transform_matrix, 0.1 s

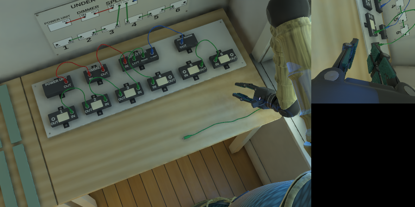R 554 -350 101, 78 27 -56, 60 -57 56, 34. Camera 224 287 1571, 30 -19 -94, -53 -85 0
matrix: 0.166 0.597 0.785 0.554 0.777 -0.569 0.269 -0.350 0.607 0.565 -0.559 0.101; gripper: 0.034

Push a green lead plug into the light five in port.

matrix: 0.200 0.775 0.600 0.523 0.892 -0.397 0.215 -0.368 0.404 0.492 -0.771 0.097; gripper: 0.036
